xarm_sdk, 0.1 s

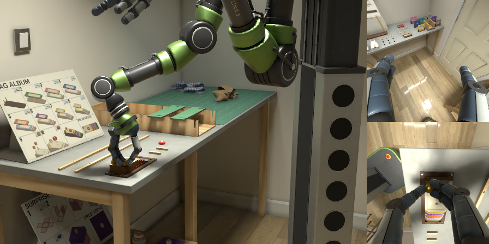R 482 -101 50, 1 -1 -100, 91 -41 1, 6, tips 0 -12 146, 12 12 146, -12 10 147. L 490 419 523, 76 31 -57, 38 -92 1, 126, tips 0 75 145, 12 -74 147, -12 -74 147. Base. Camera 447 1435 547, -9 -97 -24, -100 10 0
right.set_servo_cartesian([482.4, -100.5, 49.6, 179.5, 0.4, 65.9])
right.set_gripper_position(43)
right.move_thumb(0.0, -12.3, 145.7)
right.move_index(11.5, 12.0, 146.4)
right.move_middle(-11.5, 10.5, 146.6)
left.set_servo_cartesian([489.5, 419.3, 522.6, 178.5, -55.4, 23.6])
left.set_gripper_position(850)
left.move_thumb(0.0, 75.2, 145.4)
left.move_index(11.5, -74.1, 146.5)
left.move_middle(-11.5, -74.1, 146.5)
base.move(0.0, 0.0, 0.0)

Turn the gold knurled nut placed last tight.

right.set_servo_cartesian([483.4, -98.7, 50.0, 180.0, -0.4, 32.4])
right.set_gripper_position(0)
right.move_thumb(0.0, -6.7, 143.7)
right.move_index(11.5, 9.1, 145.1)
right.move_middle(-11.5, 8.1, 145.5)
left.set_servo_cartesian([489.6, 419.2, 522.7, 178.6, -55.5, 23.6])
base.move(-0.1, -0.2, 0.0)
